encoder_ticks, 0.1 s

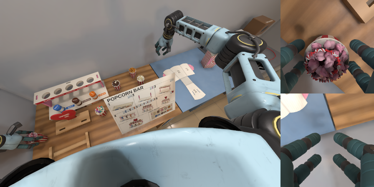R joints 86 39 -91 63 -98 72 122, 648 -289 240, 26 -1 -97, 11 99 2, 17, tips 19 -17 131, 19 17 131, -19 17 131, -19 -17 131. L joints 78 102 -118 86 108 -44 31, 285 594 75, 14 -9 -99, -54 -84 0, 62, tips 19 39 131, 19 -39 131, -19 -39 131, -19 39 131. Torso joints 803. Base. Head -13 62. Camera 117 -13 685, 46 -11 -88, -22 -97 0
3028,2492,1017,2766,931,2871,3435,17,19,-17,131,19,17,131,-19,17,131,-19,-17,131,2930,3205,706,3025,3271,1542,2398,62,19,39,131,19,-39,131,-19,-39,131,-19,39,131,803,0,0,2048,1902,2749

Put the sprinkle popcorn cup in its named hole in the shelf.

3028,2492,1017,2766,931,2871,3435,18,19,-17,132,19,17,131,-19,17,131,-19,-17,131,2930,3205,706,3025,3271,1542,2398,52,19,33,131,19,-35,131,-19,-35,131,-19,35,131,803,0,0,2048,1902,2749
